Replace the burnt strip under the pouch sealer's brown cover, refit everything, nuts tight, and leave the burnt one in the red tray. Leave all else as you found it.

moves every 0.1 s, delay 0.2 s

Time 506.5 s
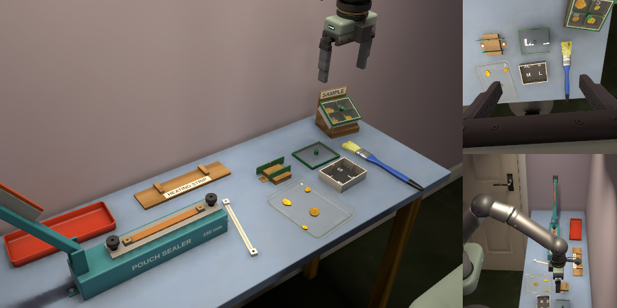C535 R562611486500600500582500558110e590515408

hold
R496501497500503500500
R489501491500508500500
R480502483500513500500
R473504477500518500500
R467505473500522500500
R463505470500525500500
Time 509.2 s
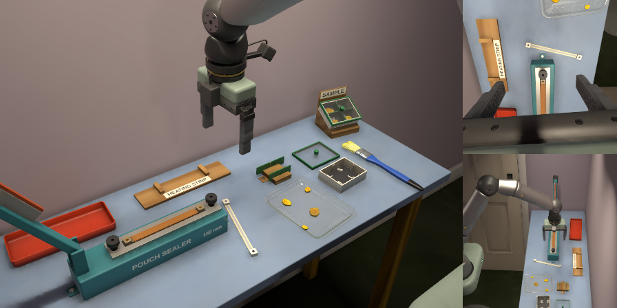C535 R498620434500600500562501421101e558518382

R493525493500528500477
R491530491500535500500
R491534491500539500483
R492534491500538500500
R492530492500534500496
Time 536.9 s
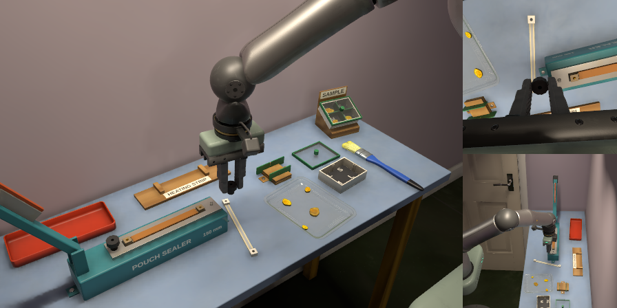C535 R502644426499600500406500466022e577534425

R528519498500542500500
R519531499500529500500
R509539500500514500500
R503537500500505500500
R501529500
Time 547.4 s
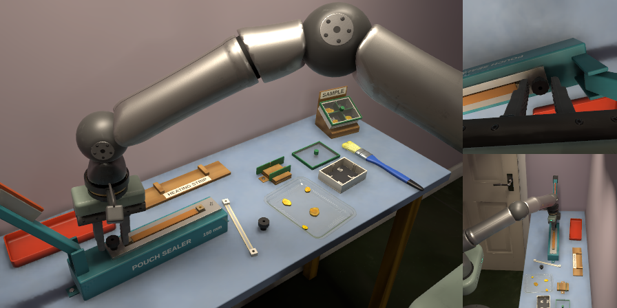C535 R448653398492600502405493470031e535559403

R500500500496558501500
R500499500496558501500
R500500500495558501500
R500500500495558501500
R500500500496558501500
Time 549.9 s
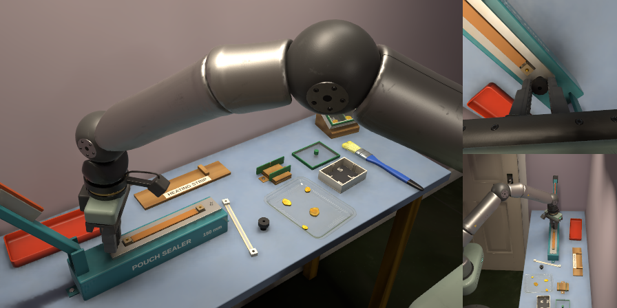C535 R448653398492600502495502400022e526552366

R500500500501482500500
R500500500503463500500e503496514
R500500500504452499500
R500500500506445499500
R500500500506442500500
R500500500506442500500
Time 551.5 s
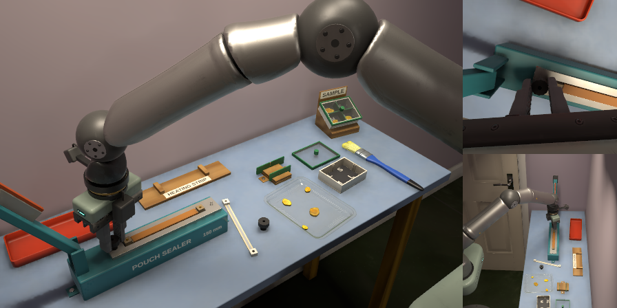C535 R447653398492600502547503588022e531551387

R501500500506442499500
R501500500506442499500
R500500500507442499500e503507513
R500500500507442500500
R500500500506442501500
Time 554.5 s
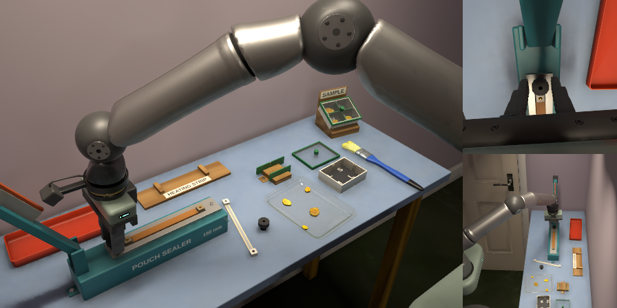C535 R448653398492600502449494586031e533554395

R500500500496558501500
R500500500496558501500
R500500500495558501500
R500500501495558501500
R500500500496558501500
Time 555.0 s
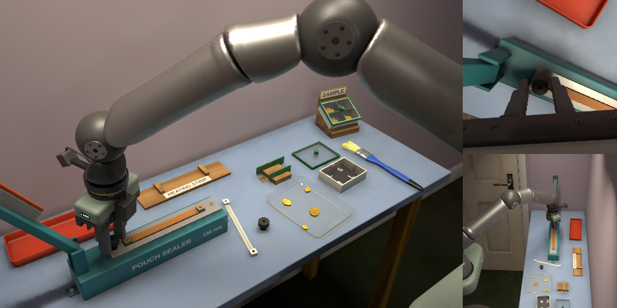C535 R448653397492600502554502584031e531551387

R500500499496558501500
R500500500496558501500
R500500501496557501500
R500500500495557501500
R500500500495558501500
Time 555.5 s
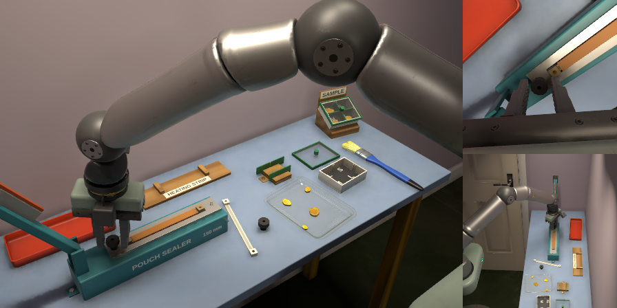C535 R448653398492600502599508489031e529550378

R500500500496558501500e497501487
R500500499496557501500
R500500500496551501500
R500500500497542501480
R500500500498524500500
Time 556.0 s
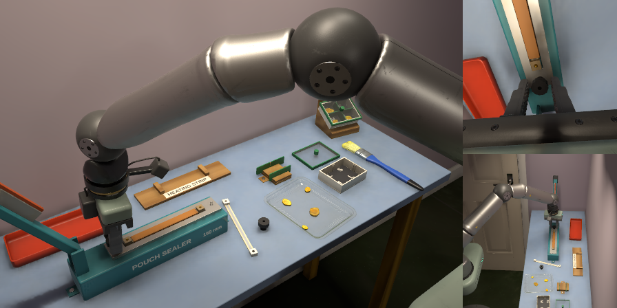C535 R448652398492600502535504406031e527551370

R500501500499508500500
R500501500500501500500
hold
hold
R500501500501482500500
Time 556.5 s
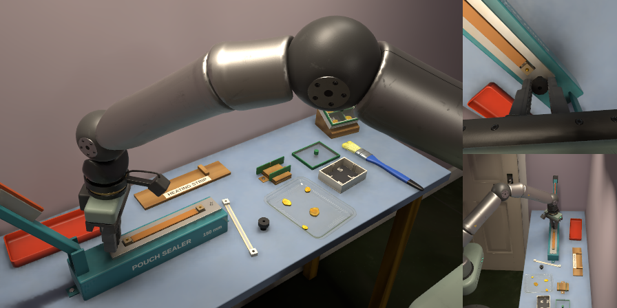C535 R448652398492600502495501400022e526551367

R500501500503463499500
R500501500505452499500
R500501500506445499500
R500501500506442500500
R500501500506442500500
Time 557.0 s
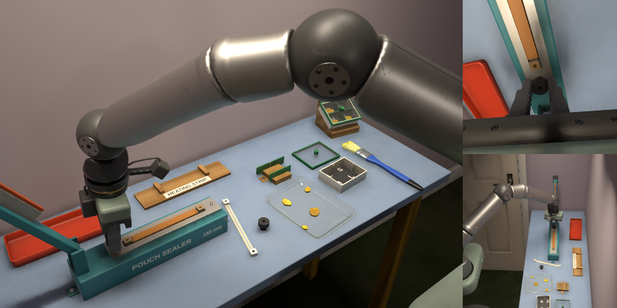C535 R448652398492600500550504414022e527551371

R500501500506442500500
R500501500506442501500
R500501500505442501500
R500501500505441501500
R500501500505441501500
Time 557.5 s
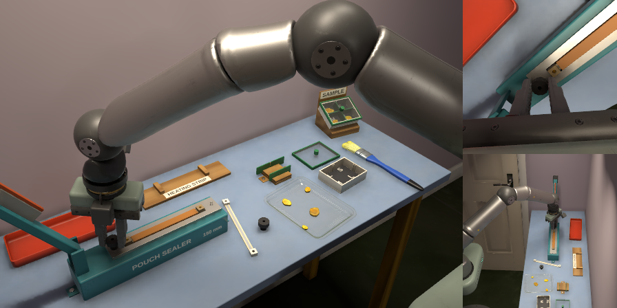C535 R448652398494600501600506507022e529551379

R500501500504442500500
R501501500504442499500e505503519
R501500500505442499500
R501500500505442499500
R501500500505442498500
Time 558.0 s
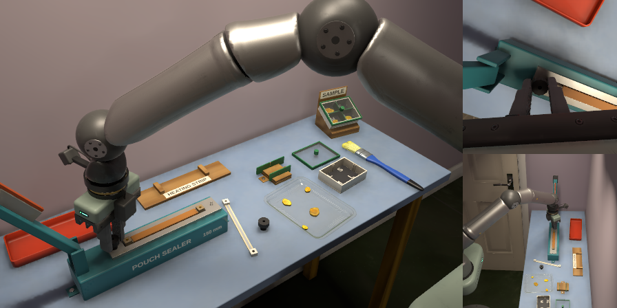C535 R447652398492600501548502588022e531551388

R501500500506442499500
R501500500506442499500
R500500500507442499500
R500500500507442500500
R500500500506442501500
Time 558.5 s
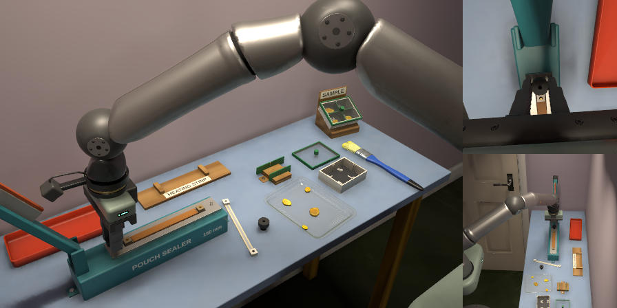C535 R447652398493600500434495575022e533554396

R500500500506442501500
R500500500506442501500
R500500500505442501500e505507514
R500500500505442501500
R500500500504443500500
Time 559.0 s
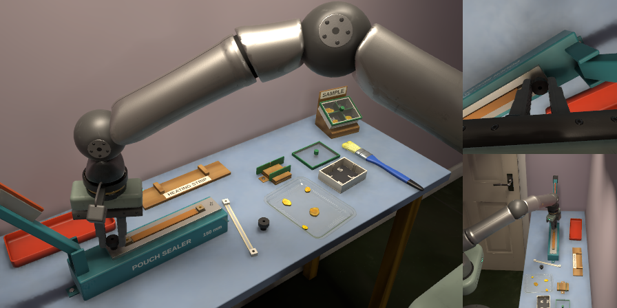C535 R448652398493600502404494474022e534558402

R500500500504449499500
R500500500503458499510
R500500500502475500509
hold
hold
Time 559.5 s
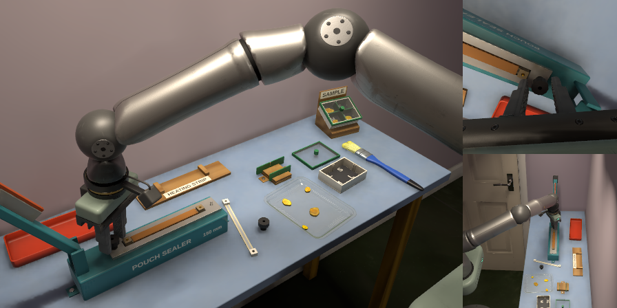C535 R447652398492600502459498409032e536562408

R500500500500503500500
R500500500499518500500
R500500500497535500500
R500500500496547501500
R500500500496554501500e498493492
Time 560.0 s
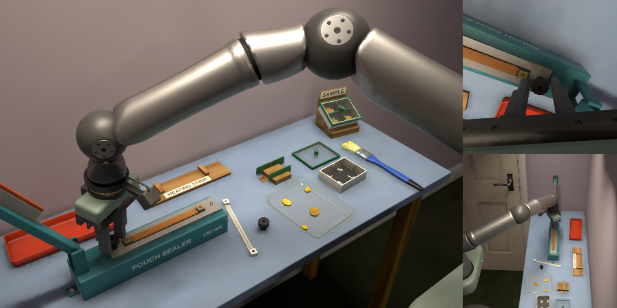C535 R447652398492600502455498411031e536562407

R500500499496558501500
R501500500496558501500
R500499500495558501500
R500500500495558501500
R500500500496558501500
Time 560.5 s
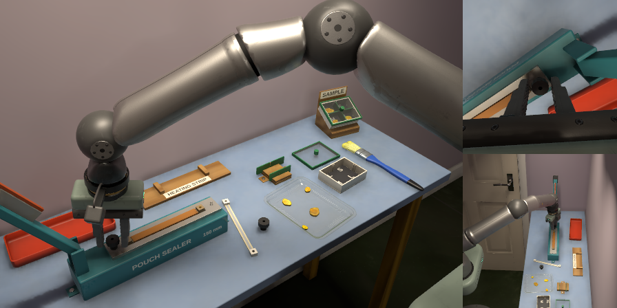C535 R448652397492600502400492502031e535557402

R500500500496558500500
R500500500495558501500e497496490
R500500500495558501500
R501500501495558501500
R500500499496558501500
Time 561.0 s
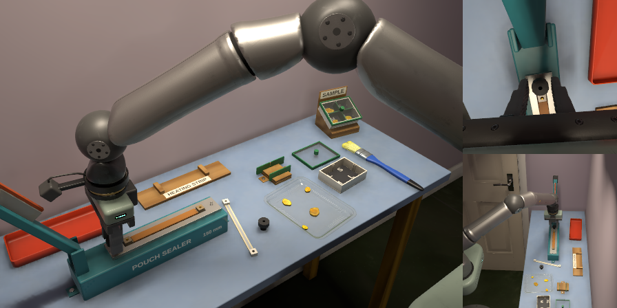C535 R448652398492600502458495591031e533554395

R500500500496558501500
R500500500496558501500
R500500500495557501500
R500500500495557501500
R500500500496558501500
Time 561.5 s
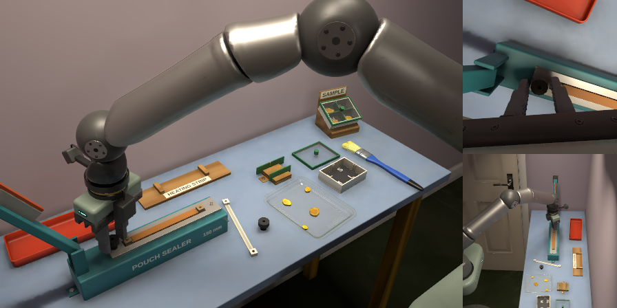C535 R448652398492600502562503578031e531551387

R500500500496558501500
R500500500495558501500
R500500500495558501500
R500500500496558501500
R500500500496558501500
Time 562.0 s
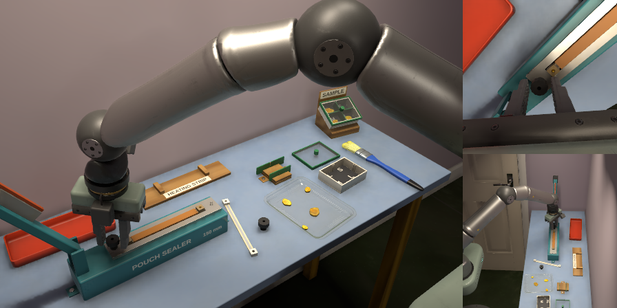C535 R448652398492600502599508489031e529550378

R500500500495558501500e497502488
R500500500496556501500
R500500500496551501500
R500500499497542501480
R500500500498524500500
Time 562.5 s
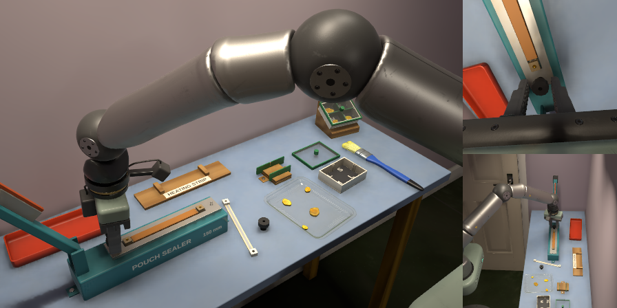C535 R448652398492600502526504404031e527551370

hold
R500500500500501500500
hold
hold
R500500500501483500500
R500500500503464499500
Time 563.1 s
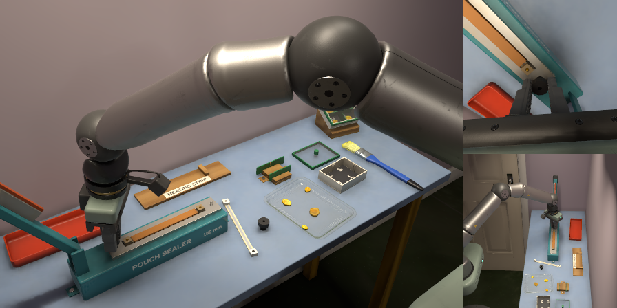C535 R448652398492600502496502400022e526551367

R500500500504453499500
R500500500505448499500
R500500500506445500500
R500500500506444500500
R500500500506443501500
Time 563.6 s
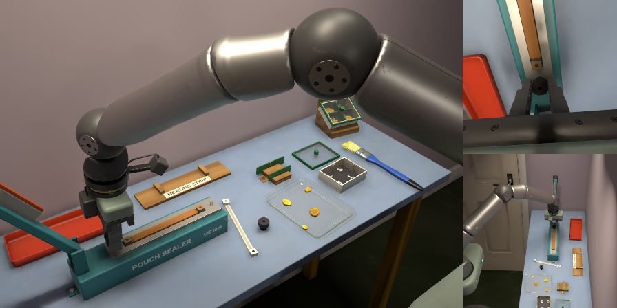C535 R448652398493600500558504419022e527551373

R500500500506444501500
R500500500506444501500
R500500500505444501500e505497517
R500500499504444501500
R501500500504444500500
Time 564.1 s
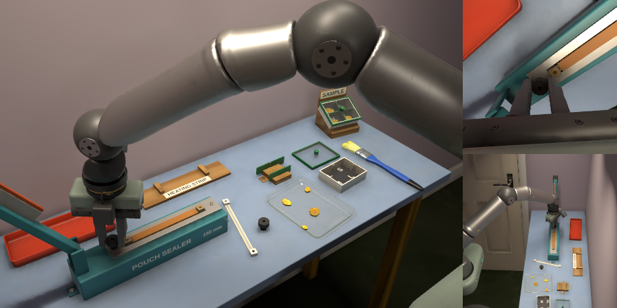C535 R448652398494600501600506502022e529551380

R501500500504444500500
R501500500504444499500
R501500500505444499500
R501500500505444499500
R501500500506444498500
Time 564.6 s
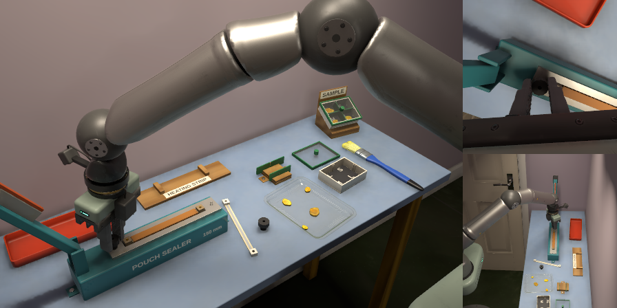C535 R447652398492600501536502593022e532551389

R501499500506444498500
R501498500506444499500
R501498500506445500500
R501497500506451501500
R500497501505460501500
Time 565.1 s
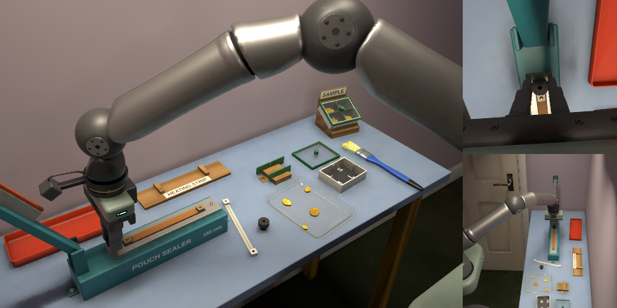C535 R447652398493600500436496576022e533555397

R500497501504476501500
hold
hold
hold
R500499500503483502500e503500506
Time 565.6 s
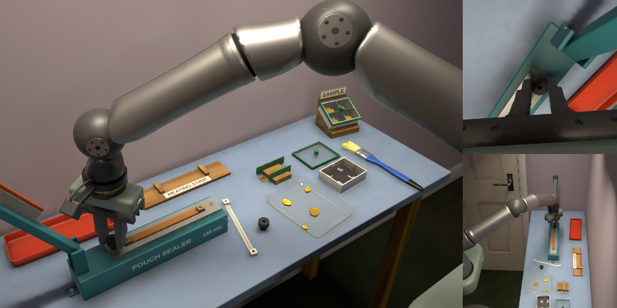C535 R447652398494600501404494527022e534557400

R500500500504465501500
R500500500504454501500
R500499500504447501500
R500498501504444500500
R500499501504444499500
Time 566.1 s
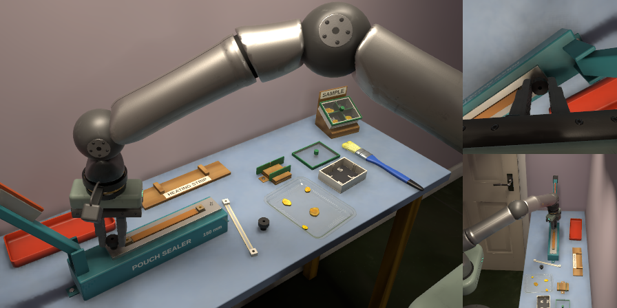C535 R448652398494600502401494492022e535559403

R500500500504450500500
R500500501503459500500
R500500501502476500500
hold
hold
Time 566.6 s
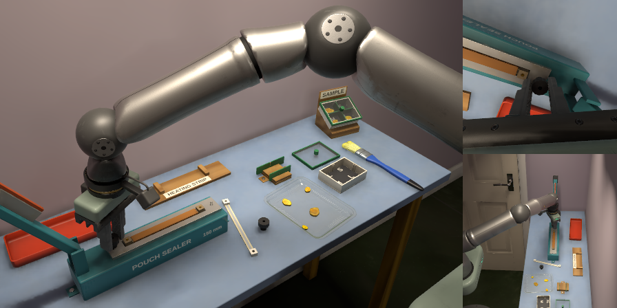C535 R448651397492600502459498409022e536562408

hold
R500491500
R501484499500503500500
R505483494500517499500
R509487487499532498500e502484491
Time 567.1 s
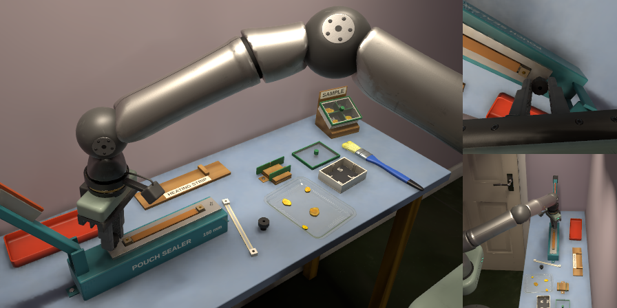C535 R448650398492600502466499406022e537561408

R512493483499541498500e501484488
R514498483500544498500e500484485
R513501483501545499500
R513503483501546499500
R514510483501546499500
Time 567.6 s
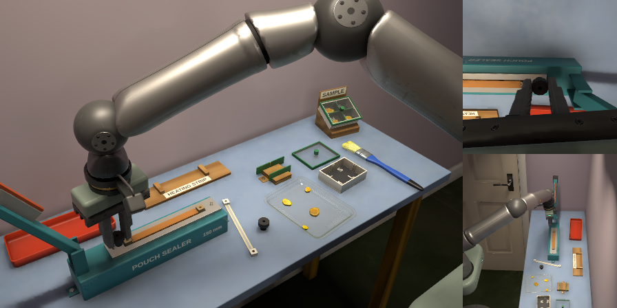C535 R453645391496600504419499441022e538553403

R513519484501542500500
R508530489501529500500
R504539495501515500500
R501537499
R501528499
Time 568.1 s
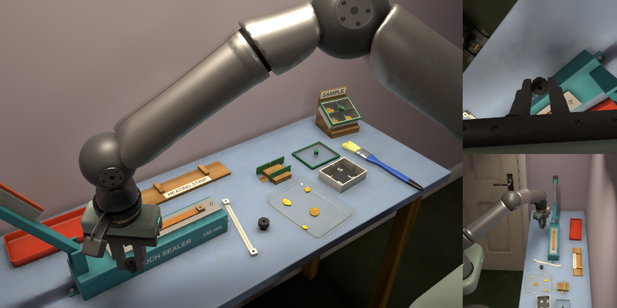C535 R459653383501600508401500513022e535549393

R500520500
R500514500
R500507500
hold
hold
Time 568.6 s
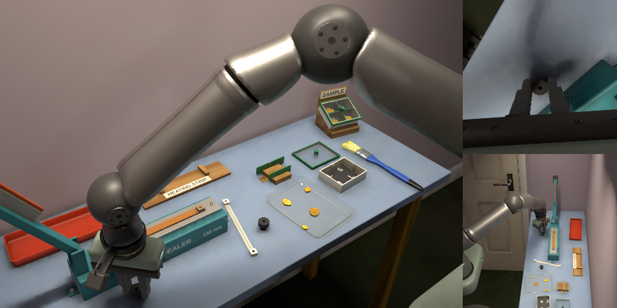C535 R459667382502600508402500518022e531557393

R500501500500500500518
hold
hold
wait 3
R500492500
R500483500
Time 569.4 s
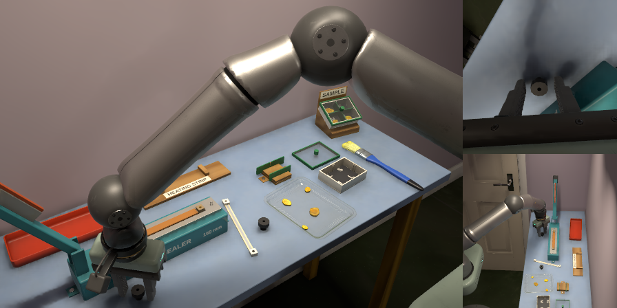C535 R459668382501600508402500518040e530557393

R500472500
R500465502500501500503
R504464510499506500500
R509469520499513501506
R514481531498520502500
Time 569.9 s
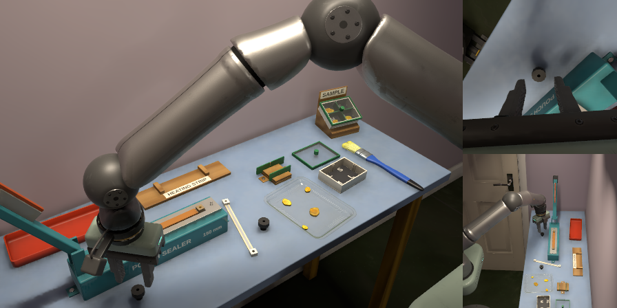C535 R459657383501600508402500518043e534550393

R517493539498526502506e518489521
R519500543497528501500e517493522
R519501541497527501505e516493518
R517500538498526501500e515494515
R515500534498522501500
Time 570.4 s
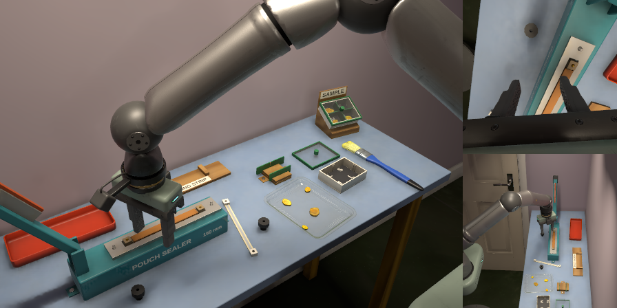C535 R467648400501600504416498555055e544542401

R511500526498516500500
R508500517499511500500
R504500508500506500500
R501500503500502500503
hold
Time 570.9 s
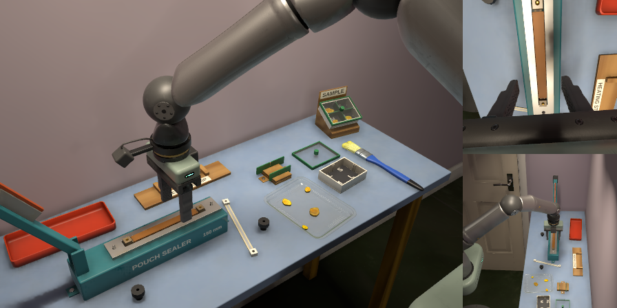C535 R474648415500600500441500581060e550539407

hold
hold
hold
R498506498500500500496
R497512497500499500493
R497515498
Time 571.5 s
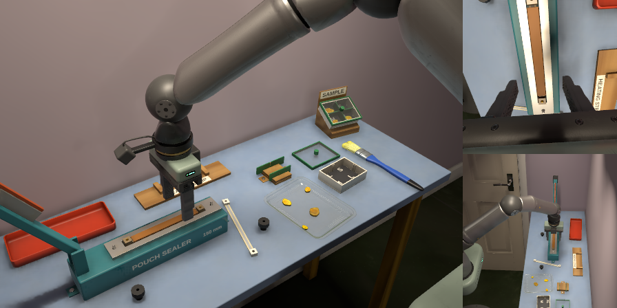C535 R475648417500600500444500583063e550540408

R497516499
R498515499
R500512499
R500506500
hold
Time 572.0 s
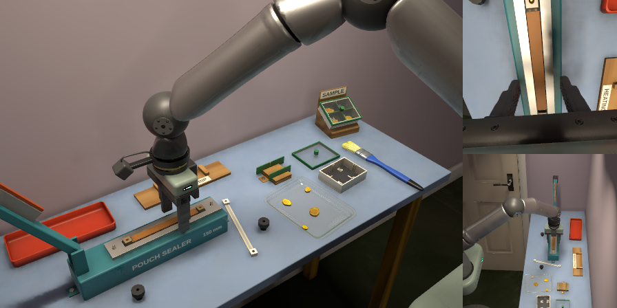C535 R474656416500600500443500582056e547544408

hold
R500500500500500500473
hold
hold
hold
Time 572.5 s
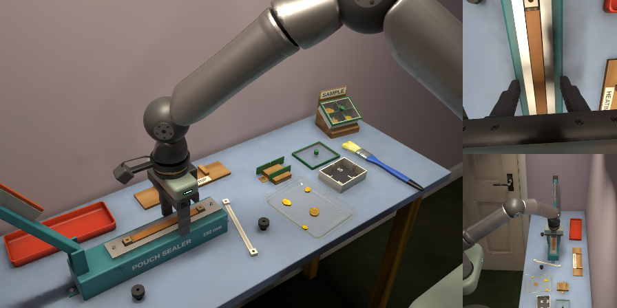C535 R474657416500600500443500582056e546545408

hold
hold
R500491500
R501482498
R504478490
R509481480
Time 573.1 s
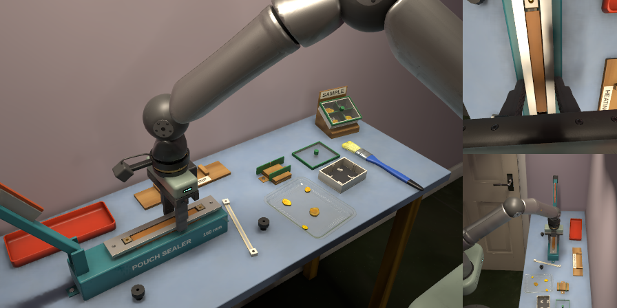C535 R474655416500600500443500582040e547544408

R515488466
R519496455
R520503451
R520509455
R515524468
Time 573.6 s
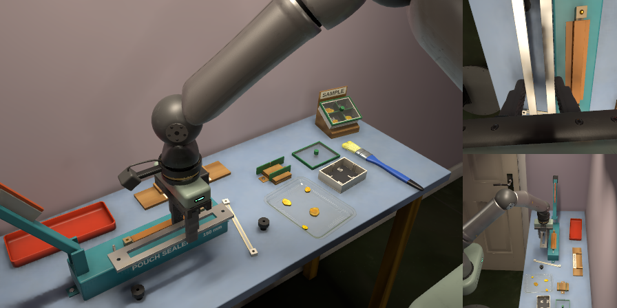C535 R481649398500600500443500582040e550534401

R508538482
R503540492
R501532497
R500523499
R500515500
